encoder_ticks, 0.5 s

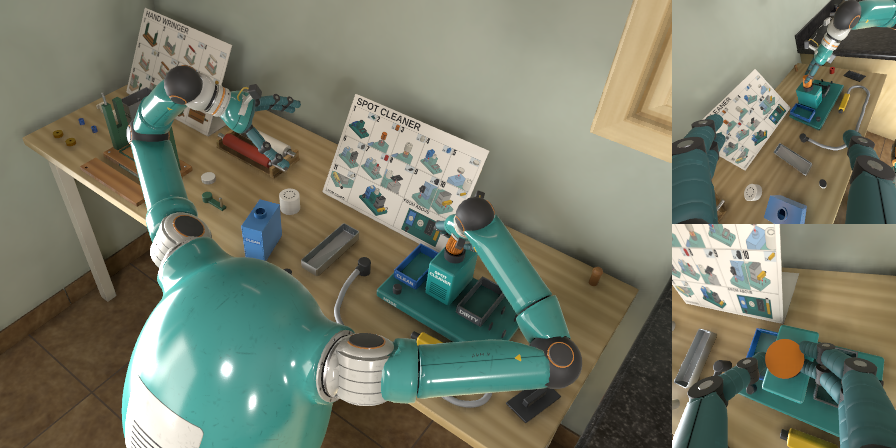R joints 87 74 -38 120 -99 79 -40, 534 -161 206, 48 31 -82, 32 -93 -16, 31, tips 0 -25 145, 12 24 146, -12 24 146. L joints 91 85 9 129 -67 92 -74, 349 180 442, 60 -56 -57, -79 -53 -32, 126, tips 0 75 145, 12 -74 147, -12 -74 147. Torso joints 413. Base. Camera -437 -585 1219, 56 45 -69, 63 -78 0
3038,2894,1611,3412,923,2943,1590,31,0,-25,145,12,24,146,-12,24,146,3086,3011,2156,3516,1289,3099,1205,126,0,75,145,12,-74,147,-12,-74,147,413,0,0,2048

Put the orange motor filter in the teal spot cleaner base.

3048,2887,1594,3419,898,2963,1592,17,0,-4,138,12,8,142,-12,6,141,3087,3011,2153,3515,1288,3098,1205,126,0,75,145,12,-74,147,-12,-74,147,413,0,0,2048
